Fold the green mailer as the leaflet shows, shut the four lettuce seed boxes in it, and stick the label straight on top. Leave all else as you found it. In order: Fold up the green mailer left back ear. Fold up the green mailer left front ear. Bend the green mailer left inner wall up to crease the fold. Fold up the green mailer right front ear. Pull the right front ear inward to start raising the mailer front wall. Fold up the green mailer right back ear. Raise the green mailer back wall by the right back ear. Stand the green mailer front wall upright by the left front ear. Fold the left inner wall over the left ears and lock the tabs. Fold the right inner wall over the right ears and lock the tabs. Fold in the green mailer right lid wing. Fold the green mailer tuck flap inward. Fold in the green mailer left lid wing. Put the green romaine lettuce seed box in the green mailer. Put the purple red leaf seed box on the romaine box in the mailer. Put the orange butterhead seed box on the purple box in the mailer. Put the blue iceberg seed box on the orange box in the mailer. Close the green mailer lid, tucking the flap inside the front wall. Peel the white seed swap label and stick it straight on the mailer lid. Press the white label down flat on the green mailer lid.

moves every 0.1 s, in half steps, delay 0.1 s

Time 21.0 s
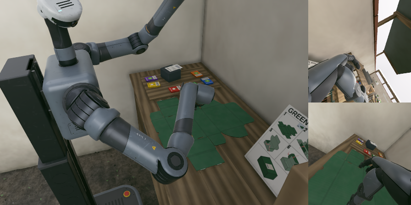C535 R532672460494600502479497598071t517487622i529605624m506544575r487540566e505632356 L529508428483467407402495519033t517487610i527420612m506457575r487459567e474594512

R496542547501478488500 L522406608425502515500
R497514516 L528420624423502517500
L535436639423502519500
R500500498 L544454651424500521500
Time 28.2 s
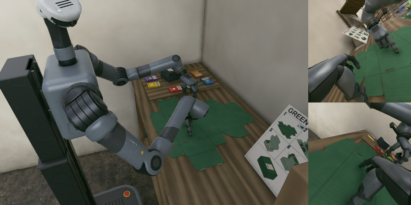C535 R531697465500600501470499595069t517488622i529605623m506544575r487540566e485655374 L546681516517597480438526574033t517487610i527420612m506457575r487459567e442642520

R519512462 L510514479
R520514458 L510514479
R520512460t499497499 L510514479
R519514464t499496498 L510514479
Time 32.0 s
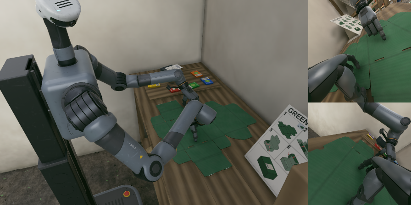C535 R536696454500600502470498595066t517488621i528597625m506544575r487540566e486654369 L545697507509599491432513573036t516491611i527420612m506457575r487459567e441647515

Lt502497500
Lt503496500
Lt503496499
Rt500504501i499495501 Lt503495499
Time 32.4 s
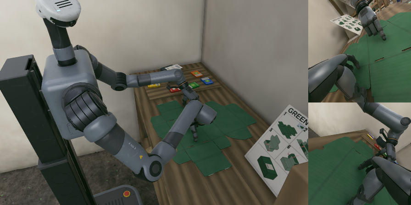C535 R536696454500600502470498595065t517488621i528596626m506544575r487540566e486654369 L545697507509599491432513573036t516490611i527420612m506457575r487459567e441647515

Ri500496500
Ri500498500 Lt503495499
Ri500499500 L503506492496500498500
Ri500499500 L501502494489500493500t503495499
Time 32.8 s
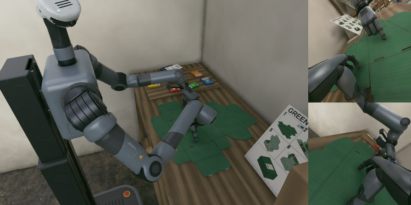C535 R536696454500600502470498595064t518489622i528596626m506544575r487540566e486654369 L545698507509599491433513573034t517489611i527420612m506457575r487459567e441647515

L500496498483500486500
R502518498500500500500i500499500 L500492498478500480500t503495499
L500488496476500478500t503496498
L500480496472500475500t503496498
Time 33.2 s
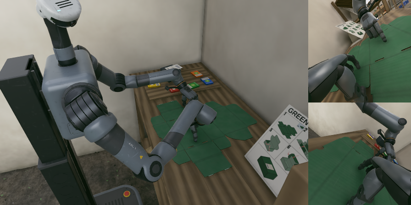C535 R536696454500600502470498595064t518489622i528597626m506544575r487540566e486654368 L545696508520596480435528571033t517488611i527420612m506457575r487459567e437650514

L498478496467500473500
Rt499503500 L499476494467500473500t503496499
L501472492470500475500
Ri500498500 L503468488474500476500t503497500
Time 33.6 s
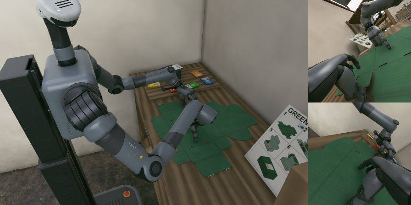C535 R536696454500600502470498595064t518489621i528596626m506544575r487540566e486654368 L544690508537584460443554562032t517487609i527420612m506457575r487459567e434652513

Rt498503501 L504468482476500480500
Ri500498501 L508470475478500482500t503498501
Ri500497501 L509472471480500484500
L513478465485500487500t503499502
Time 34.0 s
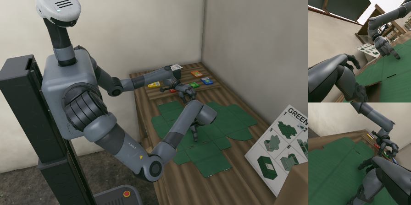C535 R536696454500600502470498595064t518488621i528595626m506544575r487540566e486654368 L545682505549570448452571552031t517485609i527420612m506457575r487459567e433654510

L514484461489500493500t503500502
Rt498504500i500498500 L516494458t502503502
Ri500499500 L518504460498500500500
Rt498503500 L520512458507500507500t501508503
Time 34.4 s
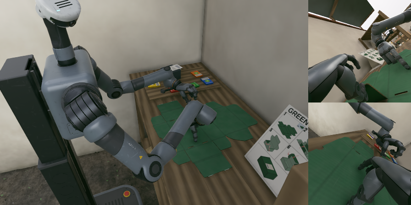C535 R536696454500600502471498596064t517489622i528596626m506544575r487540566e486654369 L547677499552565445456576548026t518481609i527420612m506457575r487459567e433655507

L524516458515500515500t500507502
L528520455522500522500
R500518500i500497501 L530530453524498524500
L530538451526498526500t499501500
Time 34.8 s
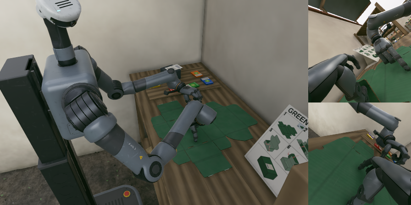C535 R536696454500600502471498596064t517489621i528596626m506544575r487540566e486654368 L552682488542578454447563557035t519490611i527420612m506457575r487459567e437655506

L528544451528500525500t499500500
L523546462528500525500
Ri500498500 L516546474526500524500t499499500
L511538485524500524500t499498499
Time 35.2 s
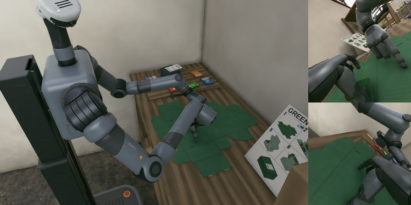C535 R536696454500600502471498596064t517489621i528596626m506544575r487540566e486654369 L556691480526592472437539568035t518490611i527420612m506457575r487459567e444651504

Ri500499500 L507530493522500520500
L504520498513500513500
R500518498 L504514498
Lt499500501
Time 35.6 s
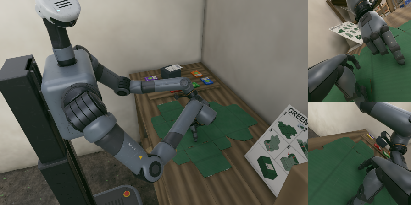C535 R536696454500600502471498596064t517489621i528596626m506544575r487540566e486654368 L556695479515598484433521572033t517487609i527420612m506457575r487459567e448649504

hold
hold
Lt499500502
hold
Lt499501502
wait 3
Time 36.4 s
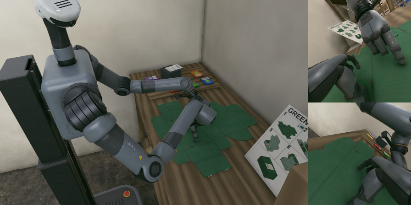C535 R536696454500600502471498596064t517489621i528596626m506544575r487540566e486654368 L557695479515598485433521572033t517488610i527420612m506457575r487459567e448649503

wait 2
L504514500498500498500t499500502
hold
Lt499500502
hold
Ri500498501 L502514500
Rt500503501 L502502500
Ri500498500 L502484502498502500500
Ri500499500 L499470514t500499501
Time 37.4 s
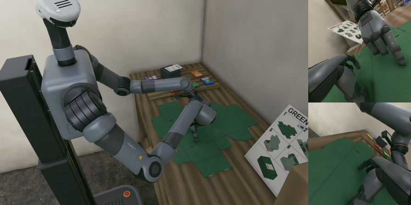C535 R536696454500600502471498596064t517489621i528595626m506544575r487540566e486654368 L557694478514598485434521572034t516488611i527420612m506457575r487459567e448649504

Ri500500499 L493462529498502498500
R500518500 L486472543
L485480552t501499499
L486460549498502498500t501500499
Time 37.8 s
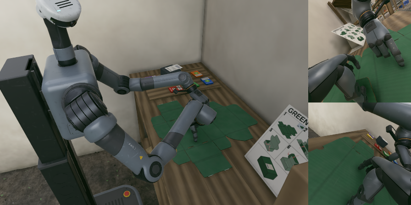C535 R536696454500600502470498596064t517489622i528596625m506544575r487540566e486654369 L554687485515598484434522572033t517487612i527420612m506457575r487459567e445648509

Ri500498501 L488424547496504496500
L463426554496508496500t500501499
Ri500497501 L427458563498512498500e447510535
L398490548498518500500
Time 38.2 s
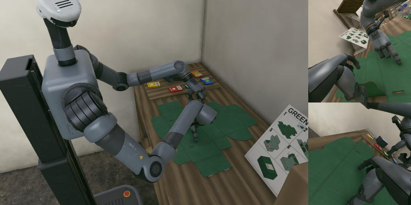C535 R536696454500600502470498595064t517489622i528596626m506544575r487540566e486654369 L547673496517597482438525574033t517487611i527420612m506457575r487459567e438648516

L385506521498522500500
L383518493500524502500
R500518498 L383524473500526504500
L384528466498526504500
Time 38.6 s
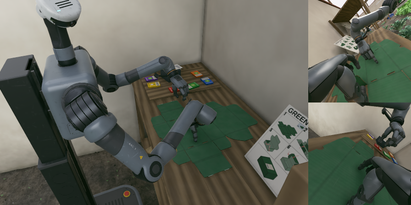C535 R536696454500600502470498595064t517489622i528596626m506544575r487540566e486654369 L523674499515597479451525583033t517488610i527420612m506457575r487459567e419653519

L384530466498526504500
L395544468503522506500
L409564470509516507500
L439576475511508507500
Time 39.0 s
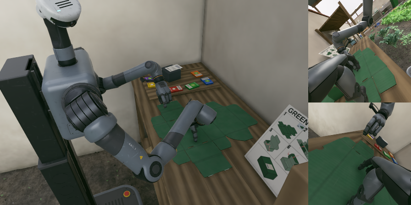C535 R536696454500600502470498595064t517489622i528596626m506544575r487540566e486654369 L499682492509597479464523591033t517488610i527420612m506457575r487459567e400655518

L472576484511504507500
L491566491509502505500e493508485
L502550496506500503500
L504528498
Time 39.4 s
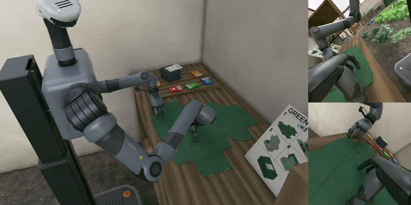C535 R536696454500600502470498595064t517489622i528596626m506544575r487540566e486654368 L492696489505599486466515593033t517488610i527420612m506457575r487459567e397657515

L502510500
hold
Lt500500501
hold
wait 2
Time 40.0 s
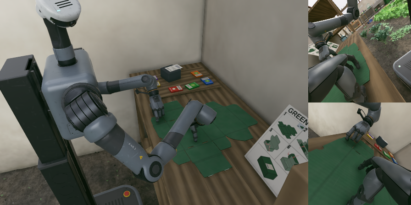C535 R536696454500600502470498595064t517489622i528596626m506544575r487540566e486654369 L492698489505599488466513593033t517487610i527420612m506457575r487459567e397657515

hold
L507506491t500501502
L510506483
L512506479
L510506481
L508506483
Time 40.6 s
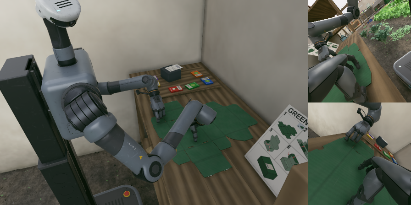C535 R536696454500600502470498595064t517489622i528595626m506544575r487540566e486654369 L493697487504599488466512593036t518490611i527420612m506457575r487459567e399657515

L507506485t499497500
R502518498 Lt499495500
Lt498494499
Ri500499500 Lt498494499
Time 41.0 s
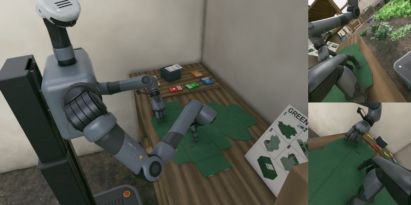C535 R536696454500600502470498595063t517489622i528595626m506544575r487540566e486654369 L494697486504599489465512593037t518491612i527420612m506457575r487459567e399657514

Lt498493498
hold
Lt498493498
hold
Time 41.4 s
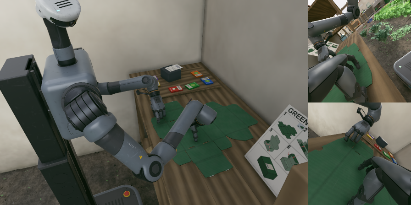C535 R536696454500600502470498595063t516489622i528594626m506544575r487540566e486654368 L494697486504599489465512593035t518489611i527420612m506457575r487459567e399657514

hold
L505500493488500497500t497494498
Rt502503500 L504494498479498492500t497493498
L504490500473498488500
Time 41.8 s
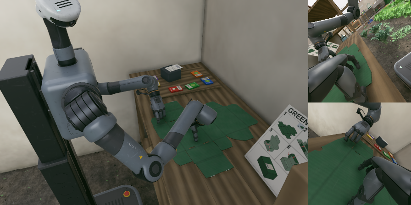C535 R536696454500600502470498595063t516489622i528594626m506544575r487540566e486654368 L493697486505599486465515593034t518488610i527420612m506457575r487459567e398658514

Rt502503501 L504484498469500489500
L504480498463502487500
Rt502503501 L504478500461502486500
R498518500t503504501 L502474500461500486500t500495499
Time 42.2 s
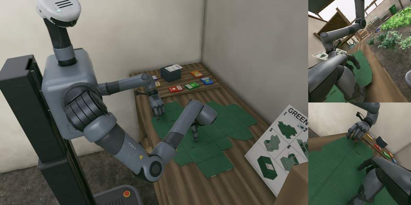C535 R536696454500600503470498595063t516489622i528593626m506544575r487540566e486654368 L493694486514591462467541585032t516487609i527420612m506457575r487459567e395659511

Rt503503501 L504470496462500485500
L505468491467502487500t501496500
Ri500501500 L507466487469502489500
R498518498 L510468481473502490500t502497501
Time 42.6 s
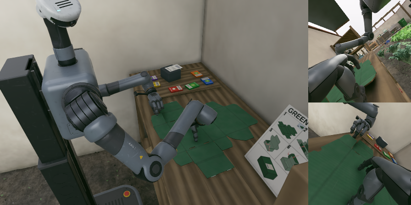C535 R536696454500600503470497595062t517489622i528593626m506544575r487540566e486654368 L494686485523577441473563572031t515486609i527420612m506457575r487459567e396660508

L512470475475500492500
L513474469481500494500t502498502
Rt503502500i500502500 L515480462486500497500t502500503
L514488461t502502503
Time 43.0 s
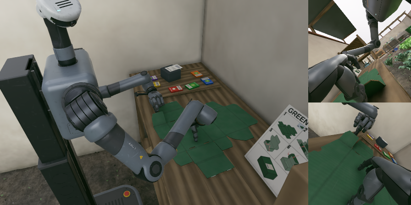C535 R536696454500600503470498595062t517490622i528593626m506544575r487540566e486654368 L496679481527567431477574562028t516482608i527420612m506457575r487459567e397662505

L514498461498500500500t502505503
Ri500502499 L516504460508500503500t501505502
Ri500503499 L518510460519500506500t500504501
L520518456527500510500t500502500
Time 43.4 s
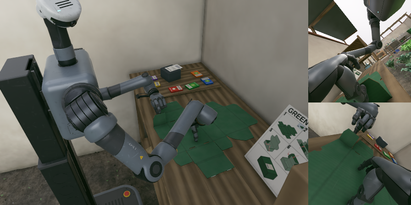C535 R537696454500600502470498595062t517490622i528594626m506544575r487540566e486654368 L499679472525569432475572565032t518487612i527420612m506457575r487459567e398663503

Ri500502500 L521528448533500513500
L523536446535500513500t499500499
L521544450535498513500
L516546460533498513500t499500499e526504496
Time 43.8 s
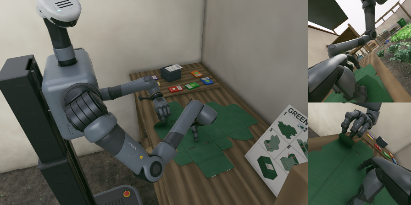C535 R537696454500600502470498595062t517490622i528594626m506544575r487540566e486654368 L503686461518586452470552580034t518488611i527420612m506457575r487459567e403662505

L514544473533500513500
Ri500503500 L508536483533500511500
L505528491529500509500
Ri500503499 L504518496517500506500
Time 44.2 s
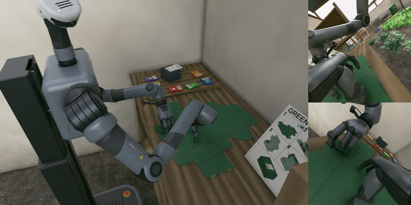C535 R537696454500600502470498595062t517490622i528594626m506544575r487540566e486654369 L505694457510596474466527590033t517488610i527420612m506457575r487459567e408662505

Ri500503499
Ri501504499
hold
Lt499501502
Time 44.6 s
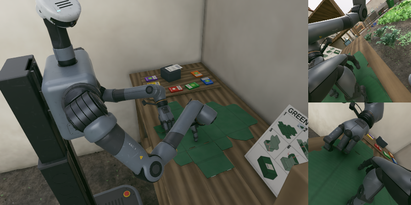C535 R536696454500600502470498595063t517490622i528595626m506544575r487540566e486654369 L505695457508598480465521591033t518487609i527420612m506457575r487459567e410662505

Ri501503499
Lt499501503
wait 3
Ri500501500
hold
Ri500500501
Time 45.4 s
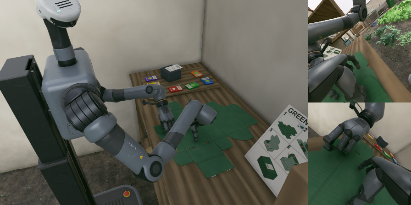C535 R536696454500600502470499595064t517490622i528597625m506544575r487540566e486654369 L505695457508598480465521591033t517488610i527420612m506457575r487459567e410662505

Lt499501503
hold
Ri500501499
Ri500503499
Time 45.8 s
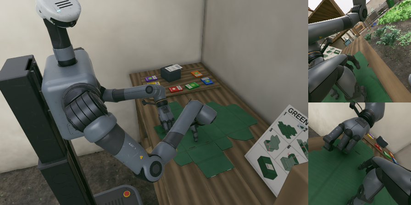C535 R536696454500600501470499595064t517490622i528596626m506544575r487540566e486654369 L505694456508598480465521591033t517488610i527420612m506457575r487459567e410662505

Ri501505498 Lt499500502
Ri501507498
Ri501509497
Ri501510497
Ri501511496 L502502500
Ri501509496 L502484500498498500500
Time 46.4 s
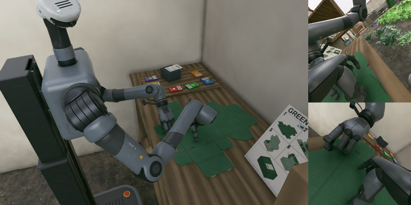C535 R536696454501600501470499595067t517489621i529602625m506544575r487540566e486654369 L505694456507598480465521591033t517488611i527420612m506457575r487459567e410662505

Ri501506497 L499470510498496498500
L492464527
L486470541498500500500
L484478548t500500499
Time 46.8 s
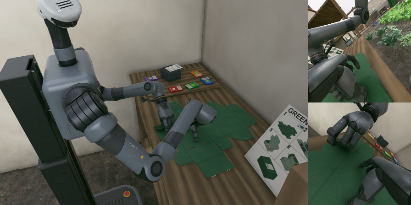C535 R536697454501600500470500595068t517490622i529605624m506544575r487540566e486654369 L503688460509598480464522591033t516488612i527420612m506457575r487459567e407661508

L485462550498500500500t501500498
L488426549494500499500e492490519
L488424567494500499500e496486522
Ri501505498 L487454598e491482533
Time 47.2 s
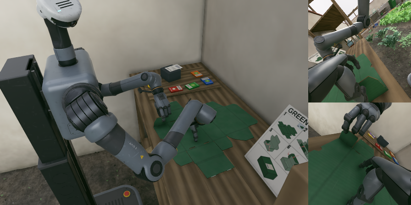C535 R536697454501600500470500595068t518489621i529605624m506544575r487540566e486654369 L500676471510597477464525590033t517488610i527420612m506457575r487459567e405658513

L495488617500502500500e493480535
L507512622502500498500
L525532614506500495500
L536546607510500495500
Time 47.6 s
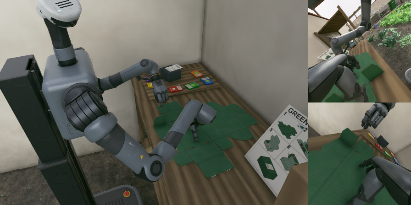C535 R536697454501600500470500595070t518489621i529608623m506544575r487540566e486654369 L500675496511597478464525590033t517488610i527420612m506457575r487459567e405654520

Ri500501500 L539554601512500495500
L539556597512500495500
Rt502503501 L533560575512498495500
Ri500498501 L522564546512498499500
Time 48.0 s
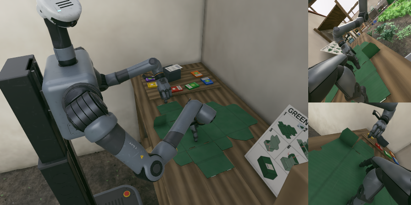C535 R536697454501600500470500595070t518489621i529608622m506544575r487540566e486654369 L508686517515598484465520592033t517488610i527420612m506457575r487459567e412651524

Ri500497501 L512558519510498501500
L506546501508500501500
Ri500497501 L504530498
Rt502503501
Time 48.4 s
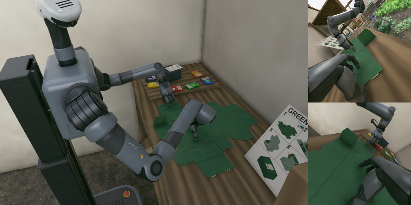C535 R536697454501600500470500595070t517489621i529607623m506544575r487540566e486654369 L510698521514598490465514593033t517488610i527420612m506457575r487459567e414651523

hold
Rt502503501i500498501
Lt499500501
hold
